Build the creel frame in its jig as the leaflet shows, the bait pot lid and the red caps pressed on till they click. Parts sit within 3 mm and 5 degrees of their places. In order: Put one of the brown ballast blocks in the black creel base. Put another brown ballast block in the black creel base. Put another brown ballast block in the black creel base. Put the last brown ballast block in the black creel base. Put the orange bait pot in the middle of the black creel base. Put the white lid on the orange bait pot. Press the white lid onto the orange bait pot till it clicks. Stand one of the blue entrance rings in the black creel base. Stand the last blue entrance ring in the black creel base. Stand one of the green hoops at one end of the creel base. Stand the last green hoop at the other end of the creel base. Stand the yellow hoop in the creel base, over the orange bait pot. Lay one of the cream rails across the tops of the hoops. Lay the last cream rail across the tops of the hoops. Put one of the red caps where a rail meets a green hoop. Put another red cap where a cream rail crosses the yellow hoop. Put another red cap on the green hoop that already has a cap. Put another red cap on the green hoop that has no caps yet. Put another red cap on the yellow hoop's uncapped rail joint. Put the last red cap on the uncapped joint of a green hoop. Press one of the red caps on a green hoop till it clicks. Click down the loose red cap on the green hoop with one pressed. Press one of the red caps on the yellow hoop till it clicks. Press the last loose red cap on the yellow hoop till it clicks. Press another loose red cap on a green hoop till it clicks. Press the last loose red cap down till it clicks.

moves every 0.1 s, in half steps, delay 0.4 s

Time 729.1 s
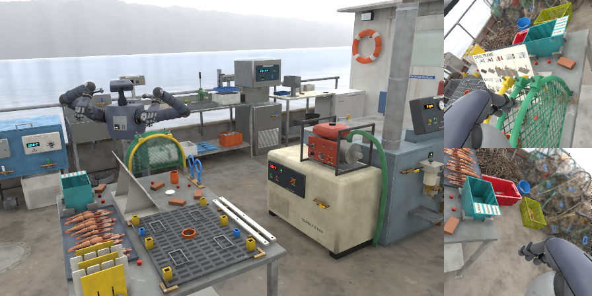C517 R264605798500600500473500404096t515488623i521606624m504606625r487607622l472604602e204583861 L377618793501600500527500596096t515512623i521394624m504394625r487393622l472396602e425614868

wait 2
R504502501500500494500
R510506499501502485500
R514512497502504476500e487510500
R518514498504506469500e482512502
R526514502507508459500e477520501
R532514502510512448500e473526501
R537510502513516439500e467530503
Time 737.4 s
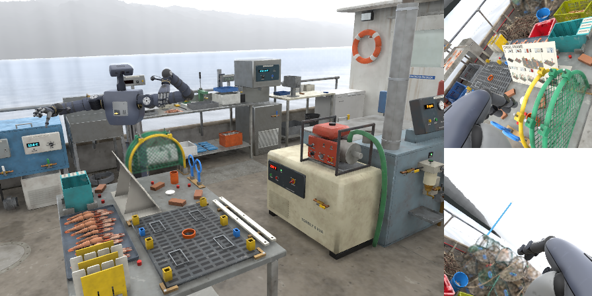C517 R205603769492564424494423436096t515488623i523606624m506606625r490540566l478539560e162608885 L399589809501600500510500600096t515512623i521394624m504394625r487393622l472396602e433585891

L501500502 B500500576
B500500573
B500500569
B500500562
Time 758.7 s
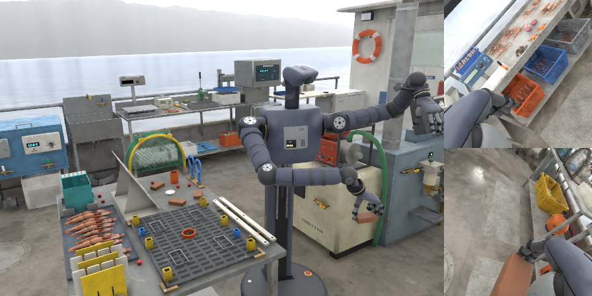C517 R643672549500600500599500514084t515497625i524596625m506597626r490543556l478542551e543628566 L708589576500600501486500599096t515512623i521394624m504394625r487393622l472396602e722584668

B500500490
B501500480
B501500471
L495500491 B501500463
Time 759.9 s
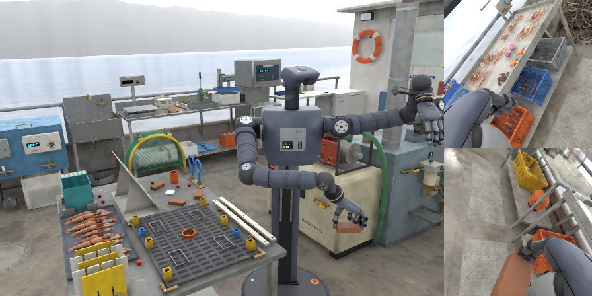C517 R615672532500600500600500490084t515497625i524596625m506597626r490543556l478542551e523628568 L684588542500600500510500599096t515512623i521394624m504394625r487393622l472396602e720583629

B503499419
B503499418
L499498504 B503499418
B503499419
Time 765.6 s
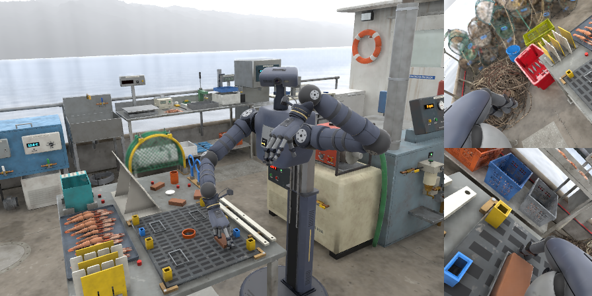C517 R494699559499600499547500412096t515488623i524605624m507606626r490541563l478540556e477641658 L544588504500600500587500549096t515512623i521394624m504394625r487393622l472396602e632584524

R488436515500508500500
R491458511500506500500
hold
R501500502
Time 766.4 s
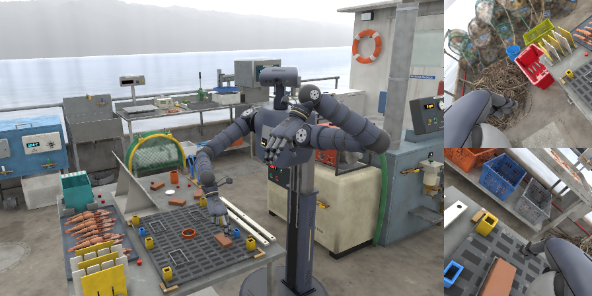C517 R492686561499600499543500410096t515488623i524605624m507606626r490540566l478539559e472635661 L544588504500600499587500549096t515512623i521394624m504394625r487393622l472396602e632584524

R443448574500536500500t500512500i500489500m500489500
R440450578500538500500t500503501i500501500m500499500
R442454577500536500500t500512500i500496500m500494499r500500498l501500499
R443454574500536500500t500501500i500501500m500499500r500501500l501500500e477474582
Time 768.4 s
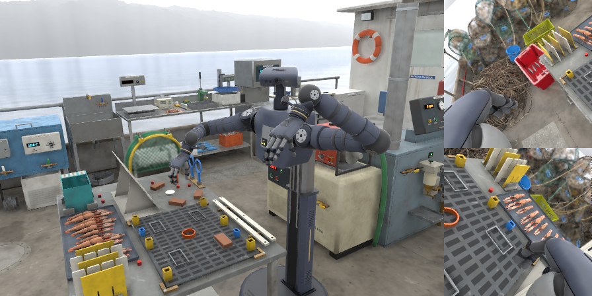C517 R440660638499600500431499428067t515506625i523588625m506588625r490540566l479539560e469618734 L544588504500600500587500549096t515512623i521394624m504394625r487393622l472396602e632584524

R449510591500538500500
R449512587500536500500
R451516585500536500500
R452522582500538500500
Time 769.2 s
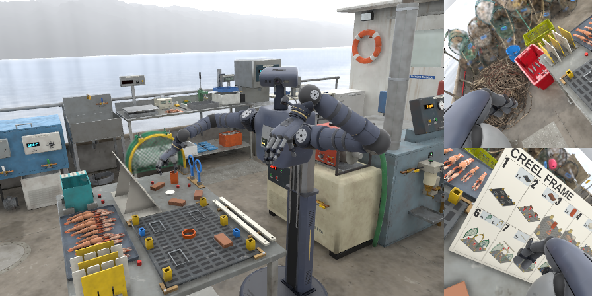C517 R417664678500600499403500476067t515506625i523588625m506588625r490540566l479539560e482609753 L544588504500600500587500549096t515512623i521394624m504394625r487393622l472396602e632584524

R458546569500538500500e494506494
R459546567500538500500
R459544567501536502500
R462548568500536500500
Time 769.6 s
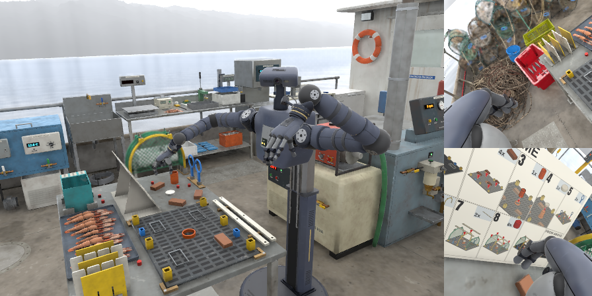C517 R407672694500600500400500504067t515506625i523588625m506588625r490540566l479539560e484609755 L544588504500600500587500549096t515512623i521394624m504394625r487393622l472396602e632584524

R463546565500536500500
R466540560500532500500
R473530545503524501500
R481520530503518501500
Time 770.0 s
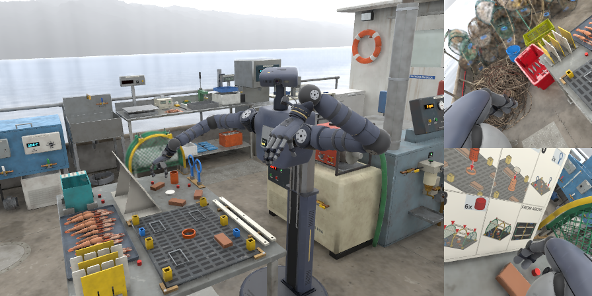C517 R398682709500600500405500531067t515506625i523588625m506588625r490540566l479539560e482611753 L544588504500600500587500549096t515512623i521394624m504394625r487393622l472396602e632584524

R491510516
hold
hold
R503516501t500503500i500496500m500496500
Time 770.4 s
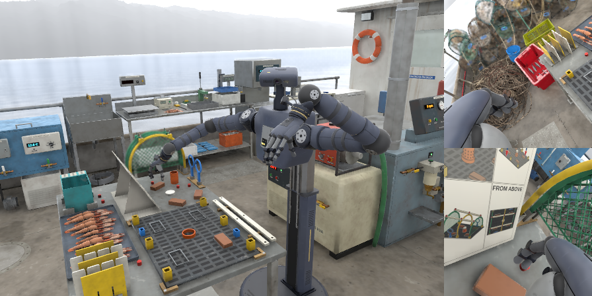C517 R392690721500600500414500551067t515506625i523588625m506588625r490540566l479539560e480616749 L544588504500600499587500549096t515512623i521394624m504394625r487393622l472396602e632584524

R503534501t500504500i500495500m500495500
R500542500t500504500
R499540498t500506500i500498500m500497500l500500499
R501534502t500502500m500499500l500499500
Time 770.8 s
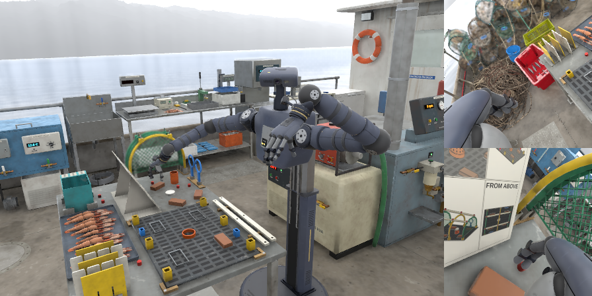C517 R391691722500600500415500553067t515506625i523588625m506588625r490540566l479539560e479617748 L544588504500600500587500549096t515512623i521394624m504394625r487393622l472396602e632584524

R502526499t500506500i500496500m500496500r500500499l500500499
R502514499t500499500i501500500m500501500r499500500l501500500
Ri500501500m500501500r500500501
Rr500500501l500500501
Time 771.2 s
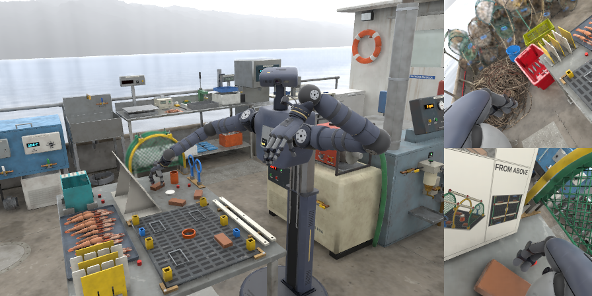C517 R391700722500600500415500553056t515512625i523583625m506582625r490540566l479539559e478621746 L544588504500600500587500549096t515512623i521394624m504394625r487393622l472396602e632584524

hold
Rt500504500i500496500m500496500
Rt500512500i500488500m500488500
Rt500512500i500488500m500488500
Rt500511500i500489500m500489500
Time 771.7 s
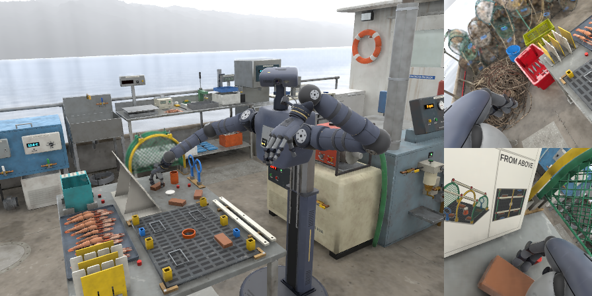C517 R391702722500600500415500553056t515512625i524583625m506583625r490540566l479539560e478622745 L544588504500600499587500549096t515512623i521394624m504394625r487393622l472396602e632584524

Rt500506498i500498499m500498498r500500499l500500499
Rt501517496i499493498m499493497r500500497l501500497
Rt502528492i498488497m499489495
Ri498487497m499487496r500500497l501501497
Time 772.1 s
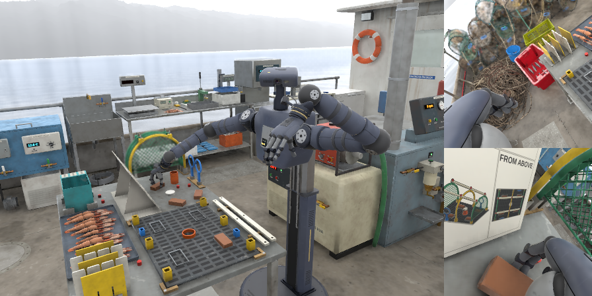C517 R391702722500600500415500553041t515518625i524574626m507574626r490540566l478539560e478622745 L544588504500600499587500549096t515512623i521394624m504394625r487393622l472396602e632584524

Rt503528492i499484497m500484496r500500497l501500498
Rr500500497l500500498
Rr500500497l500500498
Rm499485495r500500497l500500498
hold
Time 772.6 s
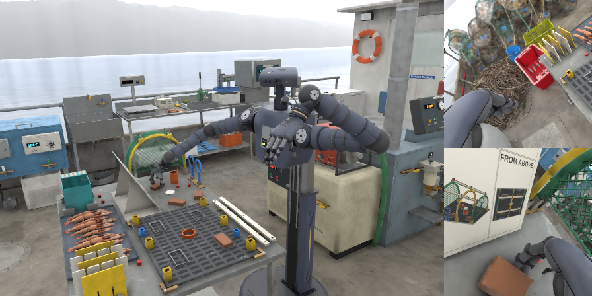C517 R391702722500600500415500553039t515520624i523575625m506575625r490540563l479540557e478622745 L544588504500600500587500549096t515512623i521394624m504394625r487393622l472396602e632584524

Rr500501497l500501498
hold
R500486500
R501464497r500501499l500501499
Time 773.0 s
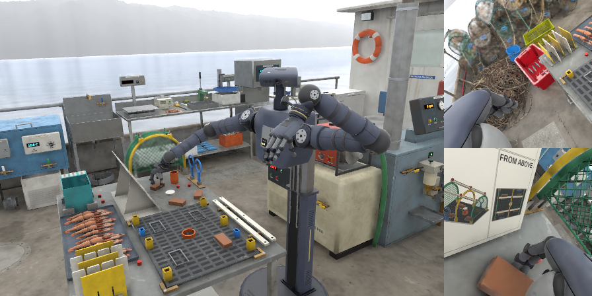C517 R391702722500600500415500553039t515520624i524574626m506574626r490540559l479540554e478622745 L544588504500600499587500549096t515512623i521394624m504394625r487393622l472396602e632584524

R502440482498498501500
R512424456498494501500
R522428429500488500500r499501499
R526444411500484500500e492490494
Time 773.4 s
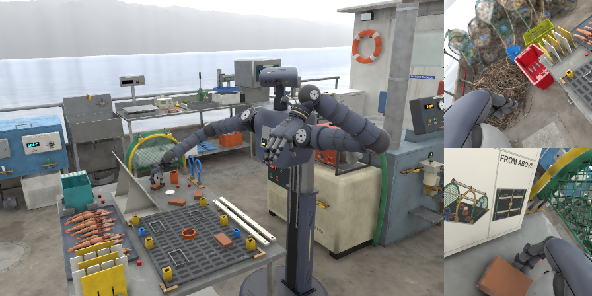C517 R392702722500600500415500553039t515520624i524574626m506574625r490541557l478541552e478622745 L544588504500600499587500549096t515512623i521394624m504394625r487393622l472396602e632584524

R527458400500484500500e487496486
R528462397500484500500e482502479
R528462397500482500500e481506475
R529462399500480500500e480508471
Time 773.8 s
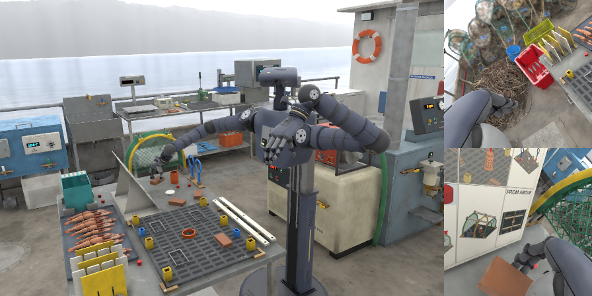C517 R395688711500600500412500548039t515520624i524574626m506574625r490542556l478542551e479618748 L544588505500600499587500549096t515512623i521394624m504394625r487393622l472396602e632583524

R533466398500478500500e478510467
R532468396500474500500e480512467
R532470396500472500500e478510461
R532472396498470501500e478508459
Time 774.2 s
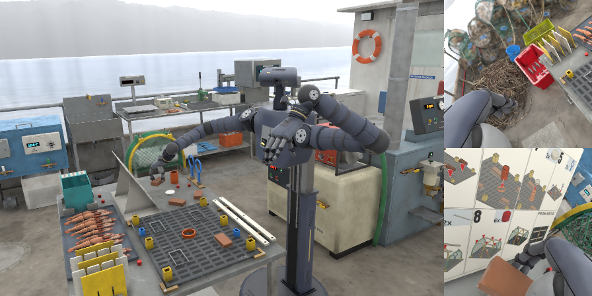C517 R400681689500600500407500536039t515520624i524574626m506574625r490542556l478542551e475618743 L544588504500600499587500549096t515512623i521394624m504394625r487393622l472396602e632584524

R532476396498468501500e479510457
R535478397500466500500e477510453
R534478395500464500500e478508448
R531480394499464498500e479508444
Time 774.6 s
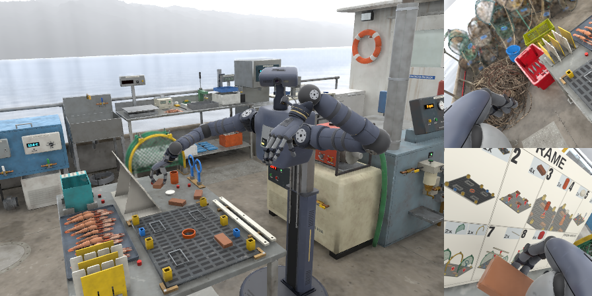C517 R407675667500600500401500517039t515520624i524574626m506574625r490542556l478542551e471621735 L544588504500600499587500549096t515512623i521394624m504394625r487393622l472396602e632583524

R527486394498466501500e479506438
R521498394498468501500
R512508392500470500500
R502520396500474500500
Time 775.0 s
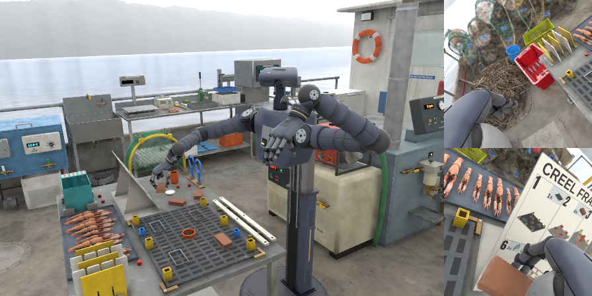C517 R414671644500600500400500490039t516520624i524574626m506574625r490542556l478542551e466623725 L544588504500600499587500549096t515512623i521394624m504394625r487393622l472396602e632584524

R495528398498478501500
R489534400498482501500
R489546411498484501500
R491560431499488503500e510518431
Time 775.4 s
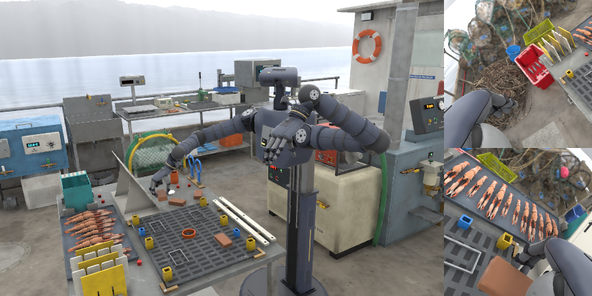C517 R417673620500600500405500467039t516520624i524574626m506574625r490542556l478542551e462626709 L544588504500600499587500549096t515512623i521394624m504394625r487393622l472396602e632584524

R495562460499492503500e512518454
R499550484e511518477
R500532500e506514494
R501512504t501529491i498485496m500486495r500501500
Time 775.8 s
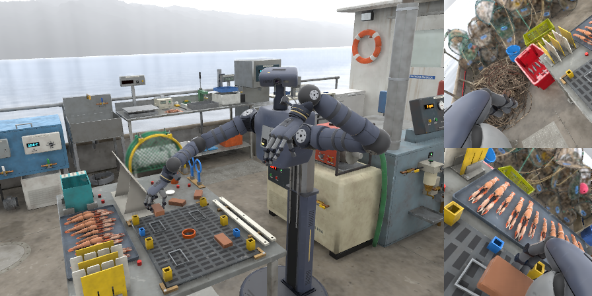C517 R415683600501600500411500455039t516520624i524574626m506574625r490542556l478542551e462630690 L544589504500600499587500549096t515512623i521394624m504394625r487393622l472396602e632584524

hold
hold
hold
hold
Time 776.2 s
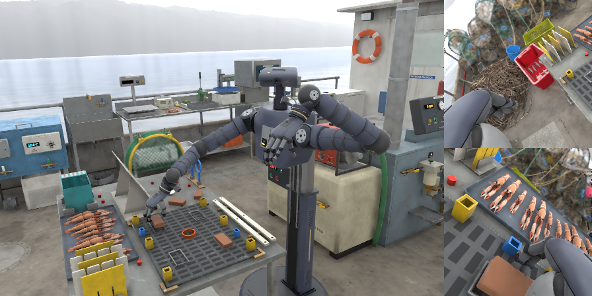C517 R414693596500600500412500452039t516520624i524574626m506574625r490542556l478542551e464634683 L544589504500600500587500549096t515512623i521394624m504394625r487393622l472396602e632584524

hold
R503492501
R503492501
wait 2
R501508502503502501500
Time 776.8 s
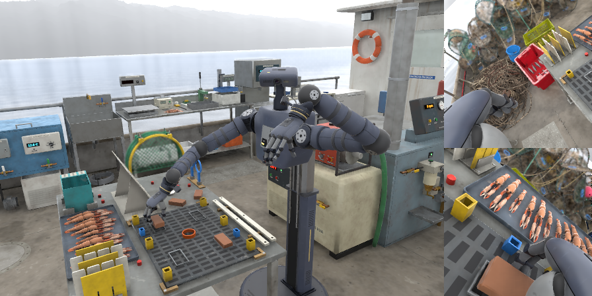C517 R414693596500600499412499453039t514520624i524574625m507574625r490543556l478542551e464634684 L544589504500600500587500549096t515512623i521394624m504394625r487393622l472396602e632584524

R501522502504506501500t503529492
R503526501
R500518500
R502510499
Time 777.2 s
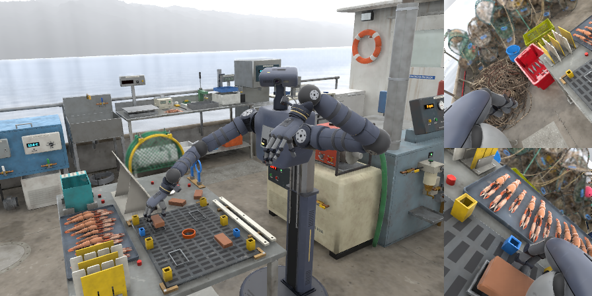C517 R414693596499600499412499453039t514520624i524574625m507574625r490543556l478542551e464634684 L544589504500600500587500549096t515512623i521394624m504394625r487393622l472396602e632584524

hold
hold
hold
hold
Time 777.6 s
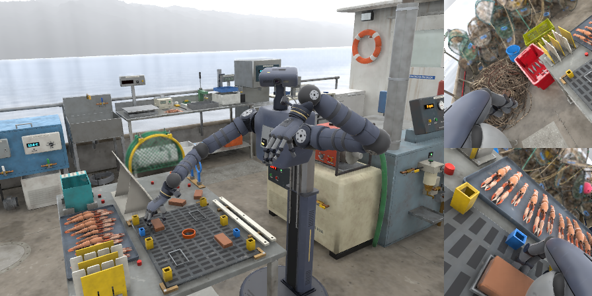C517 R414699596499600501411500455039t515520624i524574625m507574625r490543556l478542551e465636681 L544589504500600500587500549096t515512623i521394624m504394625r487393622l472396602e632584524

hold
R501500502t502515497i499492499m500493498
Rt500499500i500499500m500499500
Rt500499500i500502500m500502500
Rt500498500i500503500m500503500
Rt500497500i500504500m500504500
Rt500492500i500507500m500508500r500499502l500499501
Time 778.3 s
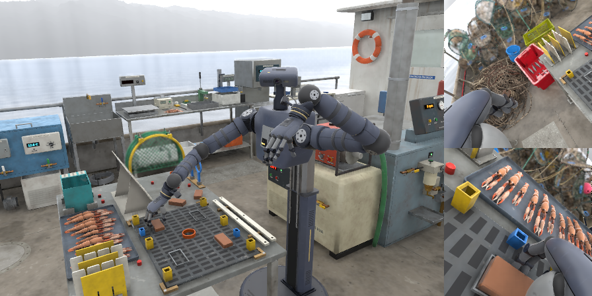C517 R414699596499600501411500455039t515519624i524573625m507574625r490543556l478542551e466636681 L544588504500600500587500549096t515512623i521394624m504394625r487393622l472396602e632584524

Rt500488500i500512500m500512500r500498504l500498504
Rt500491500i500509500m500509500r500499503l500499503
Rr500499506l501498503
Rt500499500r500499505l501498503
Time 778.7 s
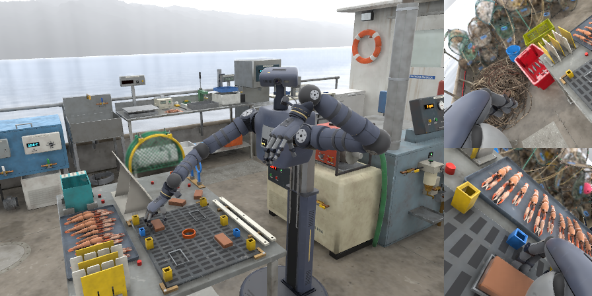C517 R414699596499600501411500455046t515516625i524577626m507577625r490543556l478542551e466636681 L544588504500600500587500549096t515512623i521394624m504394625r487393622l472396602e632584524

Rr500499505
Rr500500502l501500502
R500488500r500500502
R500470500l500500501
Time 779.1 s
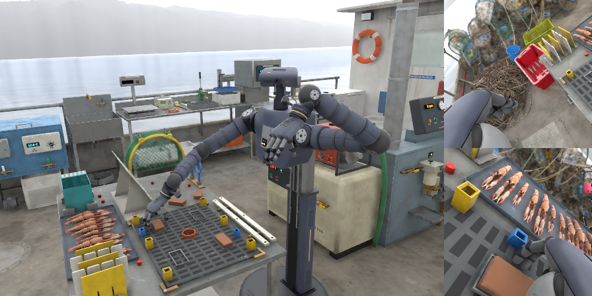C517 R415699596499600501411500455067t515505625i524588626m507588625r490541561l478540555e466636681 L544588504500600500587500549096t515512623i521394624m504394625r487393622l472396602e632584524

R502452506500498500500l500500501
R505444515500494500500
R507454540500488500500l500501501e484476558
R516480571500478500500
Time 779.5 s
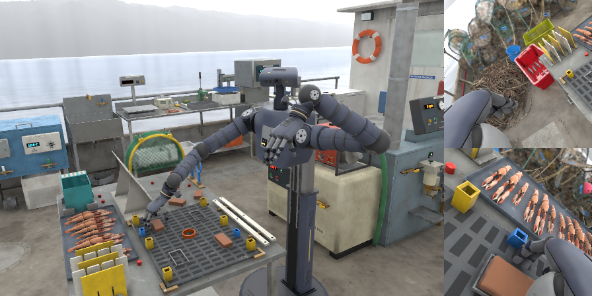C517 R415699596499600501411500455068t515505625i524588626m507588625r490540565l479538558e466636681 L544588504500600500587500549096t515512623i521394624m504394625r487393622l472396602e632584524

R521500592499470498500
R524506600499466498500
R523500598499466498500
R525496593499466498500
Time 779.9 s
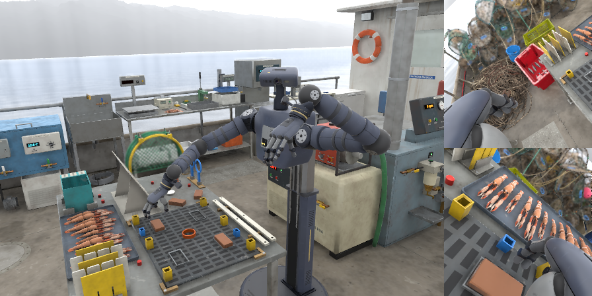C517 R416688600499600501413500451068t515505625i524588626m507588625r490540566l479539559e463632689 L544589504500600500587500549096t515512623i521394624m504394625r487393622l472396602e632584524

R524494589499464498500
R525496591499464498500
R524498595499468498500
R521504598499470498500
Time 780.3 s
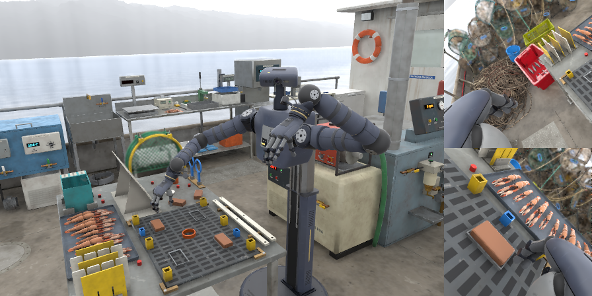C517 R420688621499600501427500432068t515505625i524588626m507588625r490540566l478539559e464629713 L544588505500600500587500549096t515512623i521394624m504394625r487393622l472396602e632584524

R520510595499472498500
R517512587501478497500
R511512570502484499500
R507512552500488500500
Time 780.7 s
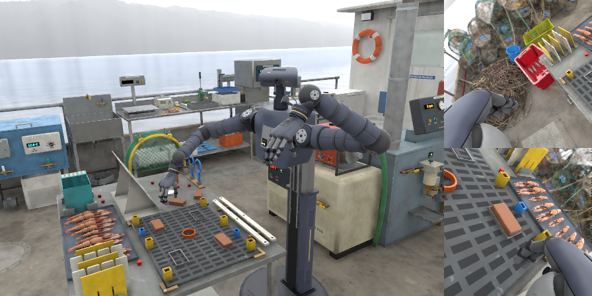C517 R426687641499600500447500415068t515505625i524588626m507588625r490540566l478539559e470622733 L544588504500600500587500549096t515512623i521394624m504394625r487393622l472396602e632584524

R505508532500492500500
hold
hold
hold
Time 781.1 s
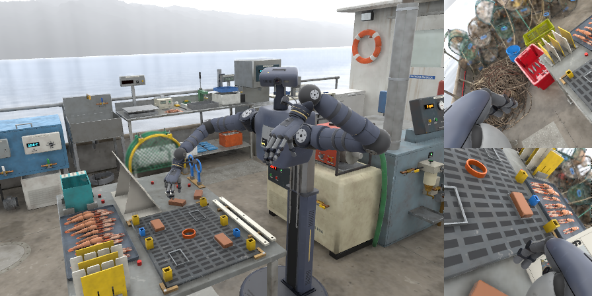C517 R430689659500600500462500408068t515505625i524588626m507588625r490540566l478539559e477616746 L544588504500600500587500549096t515512623i521394624m504394625r487393622l472396602e632584524

hold
hold
hold
R500502500
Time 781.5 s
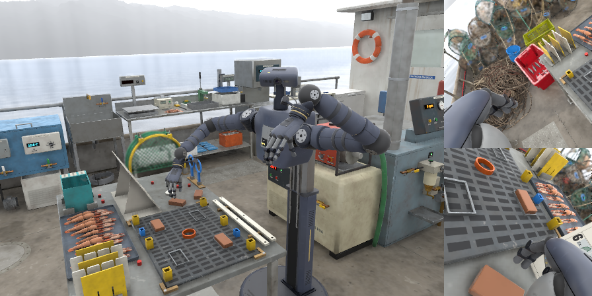C517 R430691664500600500465500406068t515505625i524588626m507588625r490540566l478539559e479615748 L544588504500600499587500549096t515512623i521394624m504394625r487393622l472396602e632584524

hold
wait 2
R500516500t500504500i500496500m499495500
R498534501e492508488
R498542501499500498500i500496500m500496500
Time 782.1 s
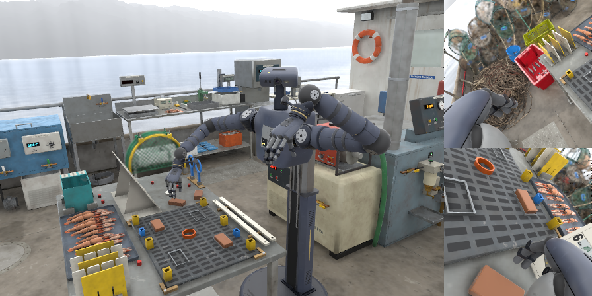C517 R430691663500600500465500406068t515505625i524588626m507588625r490540566l478539559e479615748 L544588504500600499587500549096t515512623i521394624m504394625r487393622l472396602e632584524

R498540501i500499500m500499500
R502536499t501510499i499495499m500495499r500500498l501500499
R502526499t500502500i500499500m500499500r500500499l501500500
Rt501511499i500494500m500495499r500500498l500500499
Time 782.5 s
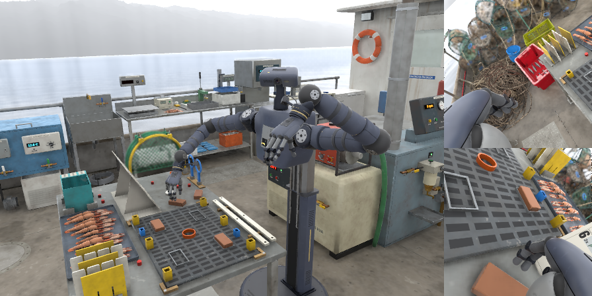C517 R430696663500600500465500406061t515508625i524584626m506584625r490540566l478539559e478616747 L544588504500600499587500549096t515512623i521394624m504394625r487393622l472396602e632584524

R500502500t500497500i500502500m500502500r500500501l500500501
R500500500
Rm500503501
Rt500505500i500495500m500496500
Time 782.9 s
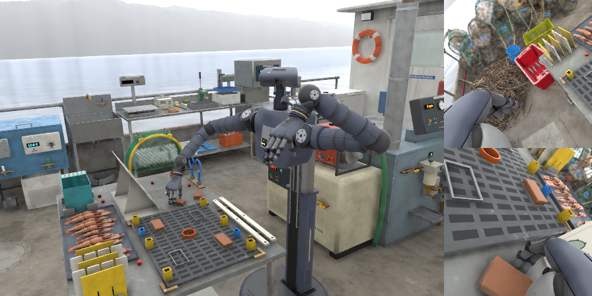C517 R430702663501600500465500406053t515514624i524581625m506581625r490540565l479539559e477619745 L544588504500600500587500549096t515512623i521394624m504394625r487393622l472396602e632584524

Rt500512500i500488500m500488500
Rt500512500i500488500m500488500
Rt500506500
Rt501509498i500498499m500498498r500500499l500500499
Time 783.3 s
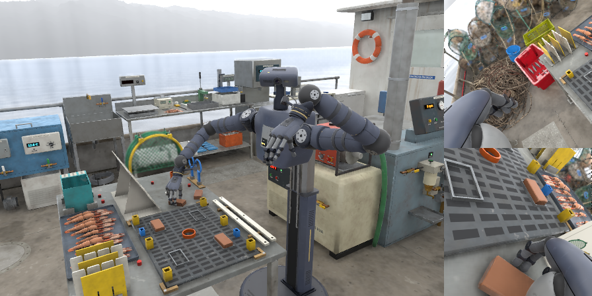C517 R430702663501600500465500406056t515512624i523583625m506582625r490540566l479539560e477619745 L544588504500600500587500549096t515512623i521394624m504394625r487393622l472396602e632584524

Rt501521495i499493498m500494497r500500497l500500497
Rt502529492i499489497m500490496l501500497
Rt502527493i499488498m499489497r500500497
Rt502528492i499485497m499486496r500500497l501501497
hold
